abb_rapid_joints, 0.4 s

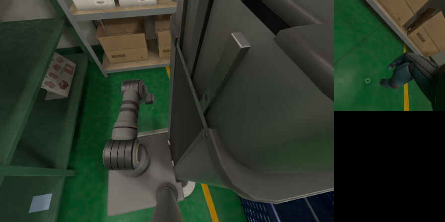R joints 100 83 -5 78 -10 -18 13, -40 -496 131, 0 0 -100, -20 -98 0, 19, tips 12 17 104, 13 62 105, 5 36 63. Torso joints 78. Base. Head -100 62. Camera -72 94 1031, -8 -46 -88, -98 17 0
MoveAbsJ [99.6,82.6,-4.5,77.7,-10.2,-17.6,13.4], vmax, fine, tool0;
g_MoveTo 19.1;
Set_thumb [12.4,17.2,104.3];
Set_index [12.7,61.5,105.4];
Set_middle [5.1,36.4,62.7];
Set_torso [77.6];
Set_base [0.0,0.0,0.0];
Set_head [-100.0,61.9];

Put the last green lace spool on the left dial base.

MoveAbsJ [99.6,82.5,-4.3,77.7,-9.8,-17.6,12.9], vmax, fine, tool0;
Set_thumb [12.5,17.5,104.4];
Set_index [12.7,61.1,105.5];
Set_middle [5.1,36.3,62.7];
Set_torso [46.3];
Set_base [-0.2,0.2,0.0];
